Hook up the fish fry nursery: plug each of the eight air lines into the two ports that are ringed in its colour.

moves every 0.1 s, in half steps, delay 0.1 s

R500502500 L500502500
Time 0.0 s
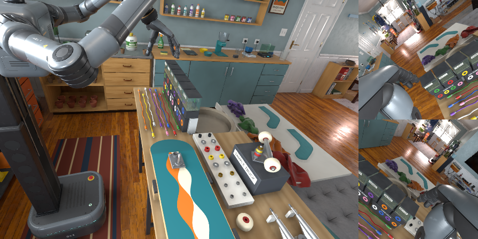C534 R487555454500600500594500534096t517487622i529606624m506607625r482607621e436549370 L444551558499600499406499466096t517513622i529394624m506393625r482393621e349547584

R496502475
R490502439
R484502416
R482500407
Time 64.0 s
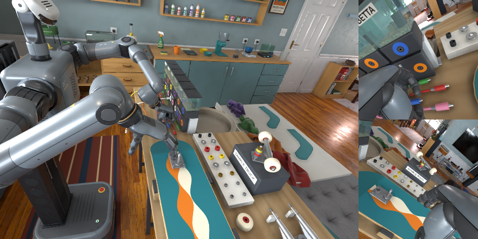C534 R490599353500600500598500521096t517487622i529606623m506607625r482607621e398592309 L500650454505600494421500439008t517471608i525437609m506456575r487460567e437572516

hold
hold
L498520494
L500536487
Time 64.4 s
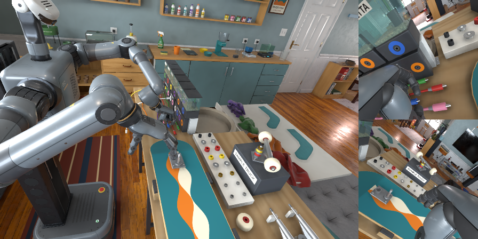C534 R490598353500600500598500521096t517487622i529606623m506607625r482607621e399592309 L500651453505600494420500439008t517471608i525437609m506456575r487460567e438573515

L500538487498500501500
L501530492
L499524496
L499518498
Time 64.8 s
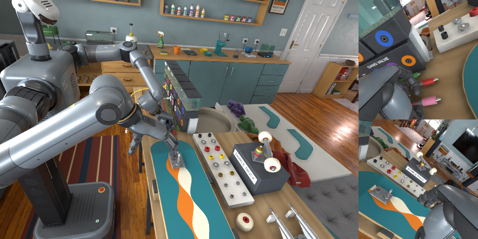C534 R490599353500600500598500521096t517487622i529606623m506607625r482607621e399592309 L500658451504600493420499439008t517471608i525437609m506456575r487460567e439577512

L500514500
hold
L501508502
L501508502t501500500i500502500
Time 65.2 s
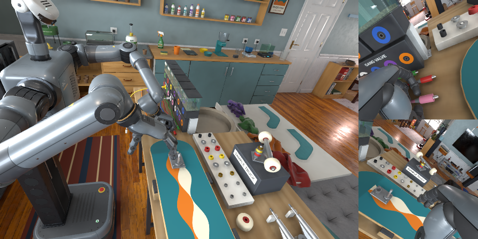C534 R490598353500600500598500521096t517487622i529606623m506607625r482607621e399592309 L500660451505600493420499439007t517470607i525437609m506456575r487460567e440578512

Lt501497499i500504498m500500498r500500497
Lt501494498i499507497m500500497
Lm500500497r500500497
Lt500501502i500500502m500500502r500500502
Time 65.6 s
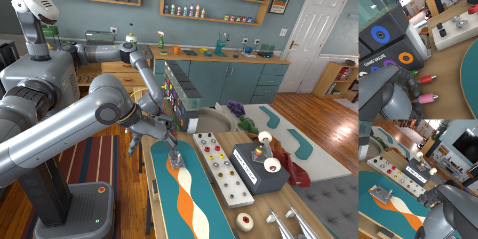C534 R490598353500600500598500521096t517487622i529606623m506607625r482607621e399592309 L500660451504600493420499440001t518467605i525442606m506456572r487460564e440578512

R500502500 Lt500500503i500501503
Lt500502502i500499502m500500502
Lt500498499i500503498m500500498r500500498
Lt501491496i499509495m500500497r500500497
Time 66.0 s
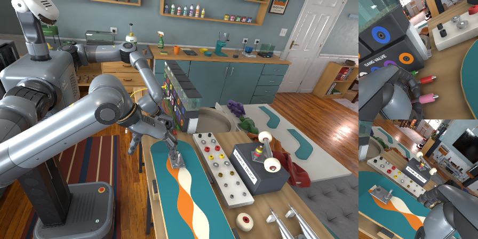C534 R490598353500600500598500521096t517487622i529606623m506607625r482607621e398592309 L500660451505600493420499439000t518466607i525443608m506456575r487460566e440578512

Lt501490496i499510495m500500497
Lm500500497r500500497
L498490501m500500497r500500497
L498474501t501491497m500500497
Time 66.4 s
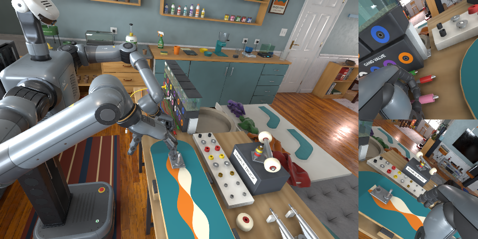C534 R490599353500600500598500521096t517487622i529606623m506607625r482607621e398592309 L500660451504600493420499439000t517464605i525446607m506456570r487460562e440578512

L494454499i499508496m500500497r500500497
L489442496t501494499i499506498m500500497
L488446497t501497499i500503499m500500497r500499497
L490462497i500504499m500500497
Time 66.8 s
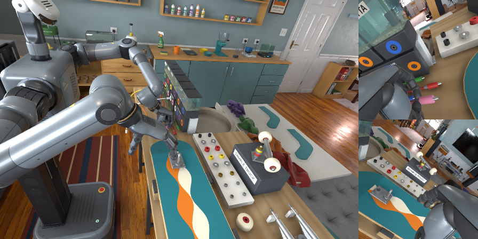C534 R490598353500600500598500521096t517487622i529606623m506607625r482607621e398592309 L499649450505600493420499439000t517463606i525446608m506456567r487460559e438573513

L497480500
Lm500499498r500499499
hold
hold
